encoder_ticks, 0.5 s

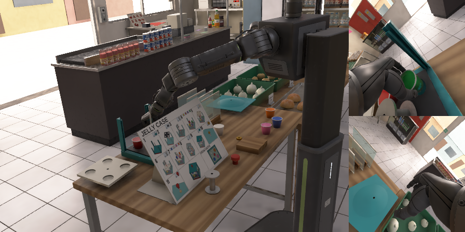R joints 79 61 -82 100 75 -53 16, 574 -255 296, 0 0 -100, 91 43 0, 43, tips 13 1 104, 13 77 105, 5 36 62, -8 34 55, -18 33 50. L joints 64 65 -101 84 34 -37 82, 531 445 87, 1 0 -100, -90 -43 -1, 29, tips 13 -10 104, 12 -65 105, 5 -38 53, -8 -35 47, -18 -35 43. Torso joints 848. Base. Camera -771 1280 763, 74 -56 -37, -63 -78 -8
2952,2745,1110,3181,2901,1443,2233,43,13,1,104,13,77,105,5,36,62,-8,34,55,-18,33,50,2773,2793,904,3003,2431,1624,2981,29,13,-10,104,12,-65,105,5,-38,53,-8,-35,47,-18,-35,43,848,0,0,2048

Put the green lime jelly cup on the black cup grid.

2952,2745,1110,3181,2901,1443,2233,43,13,1,104,13,78,105,5,36,62,-8,34,55,-17,32,50,2748,2776,909,2979,2405,1639,3006,14,13,-19,104,13,-56,104,5,-37,53,-8,-35,48,-18,-35,43,848,0,0,2048
